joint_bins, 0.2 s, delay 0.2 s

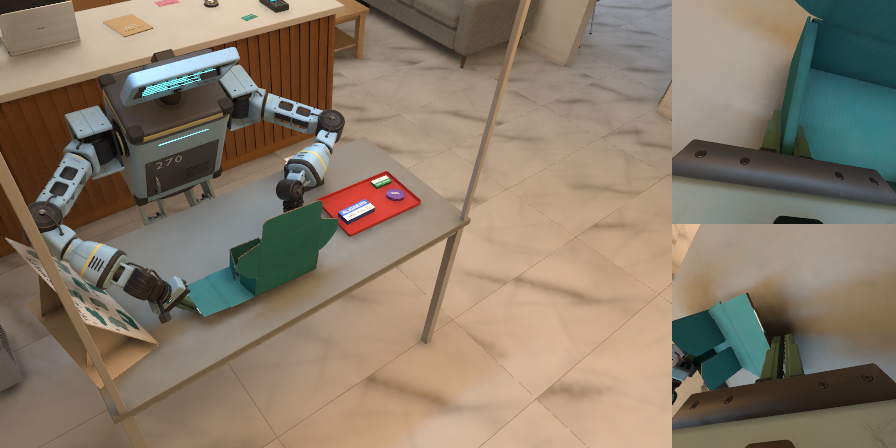R joints 112 47 -110 86 -56 48 -155, 554 -205 859, 5 56 -82, -6 -82 -57, 5. L joints 99 50 -95 113 51 -65 77, 526 205 847, 44 -9 -89, 4 -99 12, 9. Torso joints 431. Base. Camera 1580 -467 2178, -57 44 -70, 58 81 4

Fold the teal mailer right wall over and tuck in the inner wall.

141 127 126 140 122 128 145 18 129 119 126 127 125 117 133 18 129 128 128 128
